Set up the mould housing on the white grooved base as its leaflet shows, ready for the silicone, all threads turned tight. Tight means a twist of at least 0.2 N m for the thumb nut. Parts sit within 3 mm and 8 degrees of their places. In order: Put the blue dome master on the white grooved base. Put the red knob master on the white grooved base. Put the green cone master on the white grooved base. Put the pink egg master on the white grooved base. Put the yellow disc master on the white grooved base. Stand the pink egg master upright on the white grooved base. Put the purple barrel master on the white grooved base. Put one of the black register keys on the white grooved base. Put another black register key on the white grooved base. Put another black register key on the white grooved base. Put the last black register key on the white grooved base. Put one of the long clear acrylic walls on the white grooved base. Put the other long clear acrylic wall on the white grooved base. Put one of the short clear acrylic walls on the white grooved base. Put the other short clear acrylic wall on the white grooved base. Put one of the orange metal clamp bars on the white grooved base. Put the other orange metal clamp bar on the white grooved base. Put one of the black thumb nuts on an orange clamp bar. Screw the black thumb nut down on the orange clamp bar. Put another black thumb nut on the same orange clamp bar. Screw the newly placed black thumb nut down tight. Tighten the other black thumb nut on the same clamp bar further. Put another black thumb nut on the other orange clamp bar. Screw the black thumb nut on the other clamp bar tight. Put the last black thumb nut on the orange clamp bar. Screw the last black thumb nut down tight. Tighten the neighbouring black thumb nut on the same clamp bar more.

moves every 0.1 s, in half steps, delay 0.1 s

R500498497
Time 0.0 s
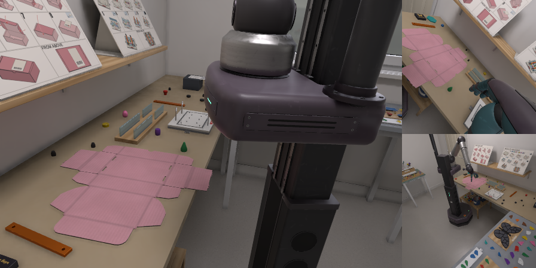C525 R537558490500600500400500492096t515488623i521606624m504606625r487607622l472604602e529442449

Rm500498500
Ri498500500m500481499r500489501l500498501
R499500499i496500500m500456485r500458494l502476507
Ri495500500m502445462r502437467l506446496
Rm502460457r503450448l507440468
Ri498500500m502483470l505463455
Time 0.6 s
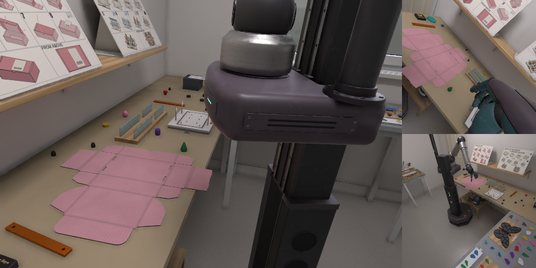C525 R537559490500600500400500493076t515488623i517605624m505552599r489549602l476561605e529442449

Rr501497480l501490465
Rm500499494l500500486
Rt500501500i500499500m500500495r500501495l500501494
R490502490t500512501i500489501
R476508479499502499500t500515501i500487501
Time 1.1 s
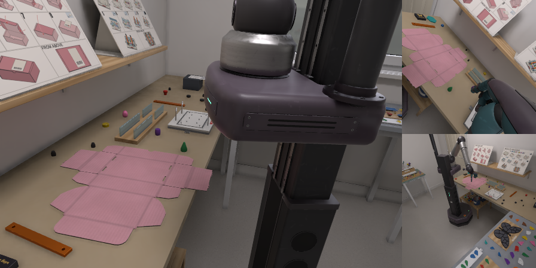C525 R537559490500600500400500492069t515489623i515604624m506543575r490540568l478539561e529442449

R454516464496502499500t500515501i500485501
R435522449492504500500t500513500i500486500
R417530434489506500500t500503500i500497500
R404534424486508500500t500513500i500489500m500500498r500500498l500500499
R395538418486510500500t500505500i500496500m500501500r499500500l501500500
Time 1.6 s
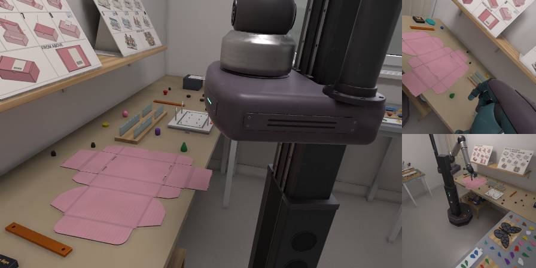C525 R527562482500600496400500495041t515508624i515584625m506543574r490540566l479539560e525440447

R391540417484510499500m500500501r500500501
R391540414486510500500t500507499i500492499m500500501r500501500l501500500
R391540414486508500500t499500500i499500500r501500500e453506499
R392540416486510500500t500499500r500499500
R392540416486510500500i500504500r500500501
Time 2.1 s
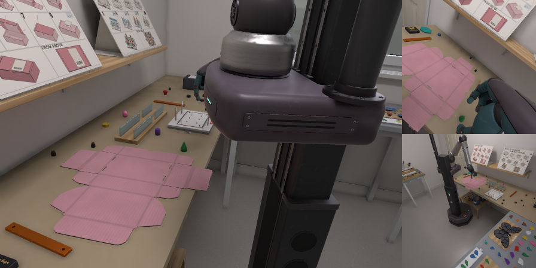C525 R503571463500599484400500502029t515516624i515577625m506544574r490540566l479539559e515440446

R392540416484510502500
R392540416484508502500t500499500
R392540416484508502500
R394540417484510502500r500500499
R394540417484510502500
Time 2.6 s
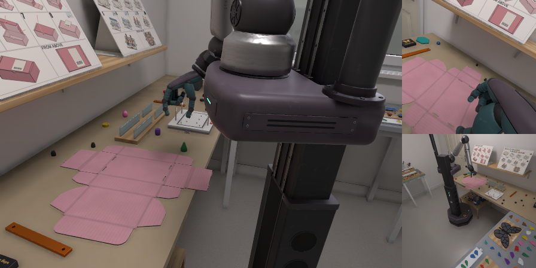C525 R480580446498596473400500508033t515514624i515579625m506544574r490540567l479539559e506445449

R394540417486510503500
R392540416486508503500
R394540414486510503500
R392540416486510503500
R394540417486510503500
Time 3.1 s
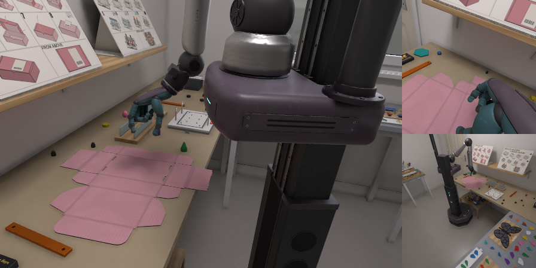C525 R457589428495593463401500515033t515514624i515579625m506544574r490540566l479539559e493456452

R394540417486510503500
R395542416486510503500
R395542416486510503500e415566479
R394542417485510505500e406564462
R394540420485510505500e406560448
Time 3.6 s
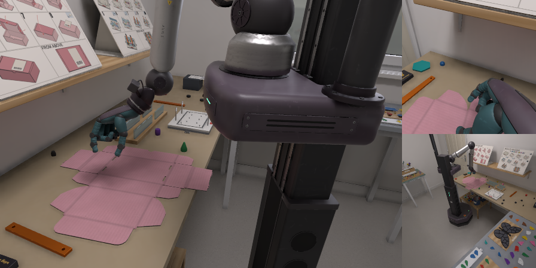C525 R434597411490588454402501522033t515514624i515579625m506544574r490540566l479539559e474469449

R391540420486510506500e410560444
R390540424486510506500e424564449
R386540429486510506500e438568460
R384538433486510506500e447570463
R382538438487510504500e451572461
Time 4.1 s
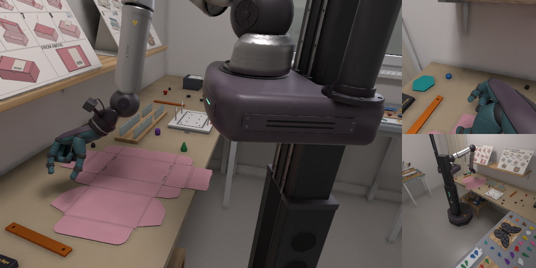C525 R413605396485583446404500528033t515514624i515579625m506544574r490540566l479539559e461480440

R380538443487510504500e458576465
R377538446486510506500e461578463
R380538448486508506500e465580461
R382536453486508506500e468582461
R393532458489508506500
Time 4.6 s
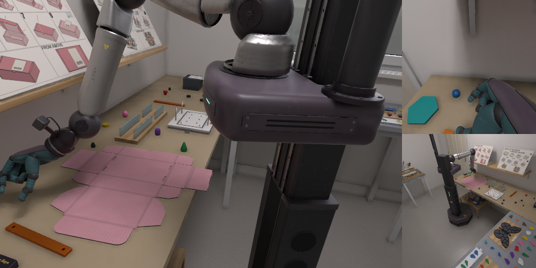C525 R385614382478576438406501534033t515514624i515579625m506544574r490540566l479539559e451499431

R406528462490508504500e482574466
R426522470493506504500
R444516480
R464510488497504503500
hold
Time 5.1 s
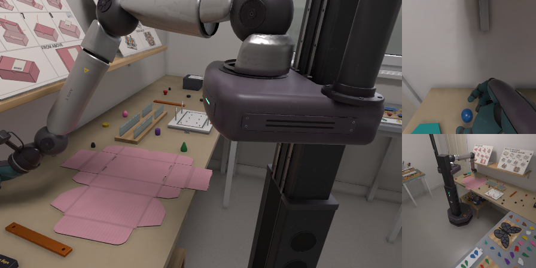C525 R367619375474571435408501538033t515514624i515579625m506544574r490540566l479539559e448511426

hold
R501498499500500500500
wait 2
R503508500t500505500i500495500
R503516503
R504524504t500505500i500495500
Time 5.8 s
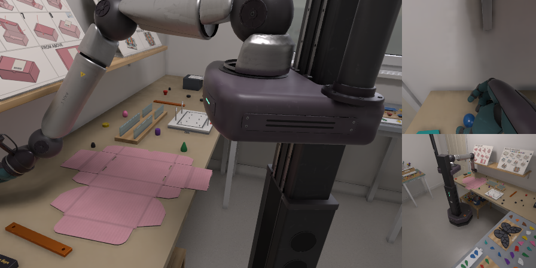C525 R366620375473571435408500539029t515516624i515577625m506544574r490540566l479539559e448513425

R504526504t500504500i500496500
R504522501t500504500i500496500
R503518500t500504500i500496500
R503510500t500504500i500496500
R501506501t500504500i500496500
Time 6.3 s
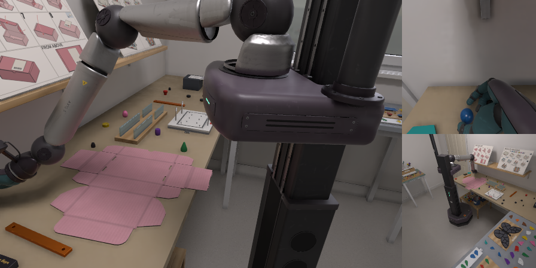C525 R366625375473571435408500539020t515522624i515571625m506543574r490540566l479539559e448517424

Rt500504500i500496500
Rt500504500i500496500
Rt500505500i500496500
Rt500505500i500496500
Rt500503499i500498499
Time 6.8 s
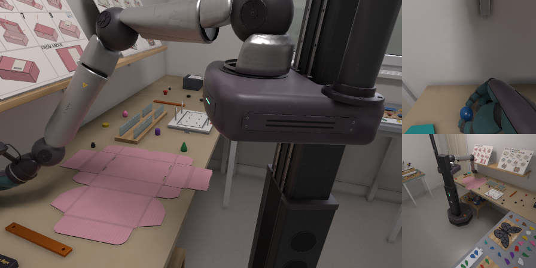C525 R366626375473571435408500539013t516527625i516566626m506543574r490540566l479539559e448518424

Rt500506498i501494498m500500498r500500498l500500499
Rt500509497i501491497m500500497r500500497l500500497
Rt500505499i500495499m500500497
R504498499t500503499i500496499m500500497r500500497l500500497
Rm500500497r500500497
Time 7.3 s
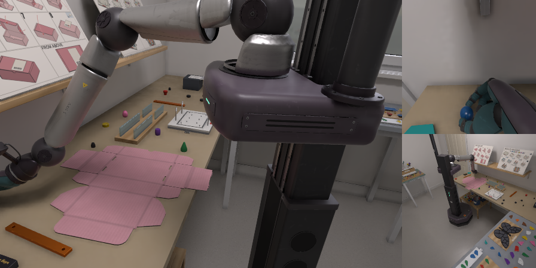C525 R366626375473571435408500539012t516528624i515566625m506544571r490540563l479539557e448518424

Rm500500497l500501498
Rt500504499m500500497r499501498
hold
hold
R506482500e503490511
R514466497500496500500e502474516
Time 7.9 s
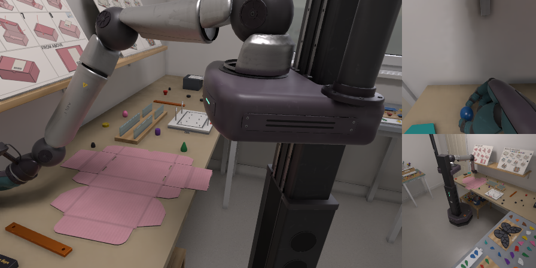C525 R366626375473571435408501539012t515527624i515565625m506544567r490541560l478540554e448517424

R537452494500492500500e505450524
R561446486500488500500e506436525
R587442481500486500500e509428528
R600436477500484500500t500505499
R606428474500482500500t500506499i500495499r500501499l500500499e519420532
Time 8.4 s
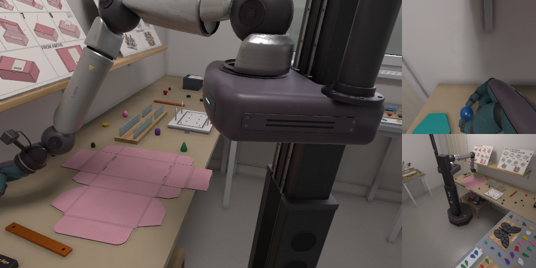C525 R377616373477571433406500533012t515528624i515565625m506544567r490541560l478540554e449508429

R604420473500480500500t501507499i501494499m500501499r500501498
R598412470499480501500t501508498i501493498m500501498l500501498
R593406470499480501500t501508498i501492498m500501497r500501498
R587400470499480501500t500509498i501490498r500501498l500501498e533406518
R582396470499480499500e540402516
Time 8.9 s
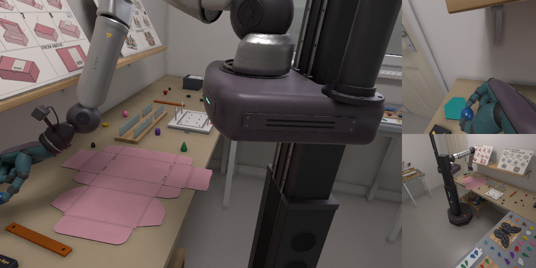C525 R398599367485571431402500520010t515529624i515565625m506545564r490542557l478541552e453489433

R576390470499480499500t501510497m500500499r500501499e547402515
R572388469499480499500t501511497i501489497e551400510
R569388469500480500500e557400507
R569388469500480500500
R566394469500480500500
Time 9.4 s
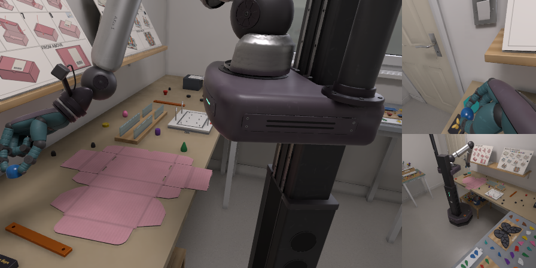C525 R414574360496571430400500505010t515530624i515564625m506545563r490543556l478542551e465463435

R562400473499482499500
R555412478499484499500e567434509
R546426481500486500500e561450512
R537442485499490501500e548464510
R527458487499492501500e535476506
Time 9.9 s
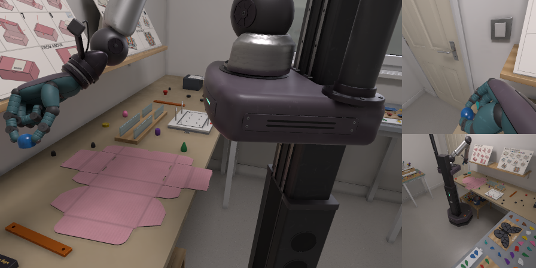C525 R426556356504571430400500495010t515530624i515564625m506545563r490543556l478542551e478449436

R515476493t501509498i502490497
Rt501506499i501493498
Rt501504500i501495499m500500502r500500501l501500501
R503498500r500499502l501499502
Rt500506499m500499503r500499502
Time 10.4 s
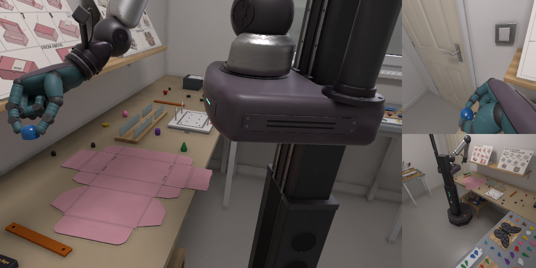C525 R427553355505571429400500493011t515529625i515564625m506545564r490543557l478541552e481447436

hold
B498498497
B491491489
B480480477
B469470466
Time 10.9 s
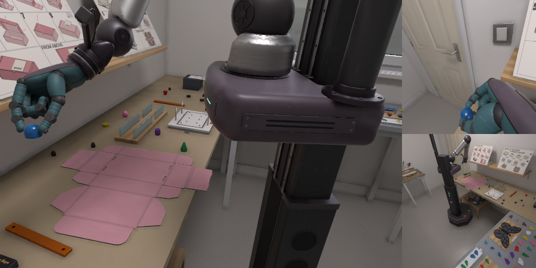C525 R429554361503571429400500496010t515529625i515565625m506544566r490542558l478541553e486447442

B461462457
B456458451
B453456448
B454458448
B458461452
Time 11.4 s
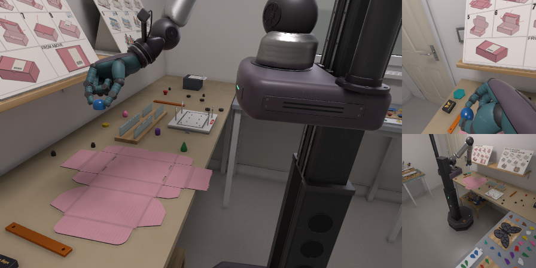C525 R449553403491570430401500513010t515529625i515565625m506544566r490542558l478541553e517447472

B465467460
B474474470
B484484481
B494493492
B500494499
